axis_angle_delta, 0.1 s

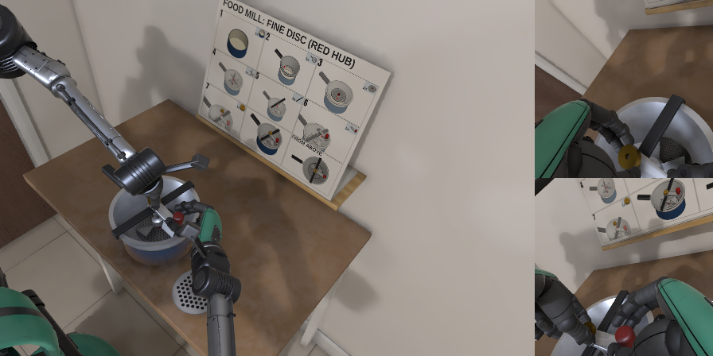R 427 -70 151, -14 90 -42, 99 16 0, 16, tips 15 30 124, 24 61 125, 7 61 125, -10 41 65, -21 39 59. L 423 0 151, 0 -1 -100, -46 -89 1, 23, tips 15 -28 124, 24 -66 125, 6 -65 125, -10 -40 66, -21 -39 60. Base. Camera 152 -478 804, 55 39 -74, 65 -75 10

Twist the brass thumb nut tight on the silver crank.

right position: 0.0 0.0 0.0; gripper: 1.4; thumb: 0.0 0.1 0.1; index: 0.0 0.1 0.0; middle: 0.0 -0.1 -0.1; ring: 0.0 0.0 -0.1; little: 0.0 0.0 0.0
left position: 0.0 0.0 0.0; rotation: 0.00 0.00 -1.00 17.5; gripper: 0.5; thumb: 0.2 -2.2 -0.7; index: -0.1 1.1 -0.3; middle: -0.1 1.1 -0.4; ring: 0.0 0.0 -0.3; little: 0.1 0.0 -0.3
base: 0.0 0.0 0.0
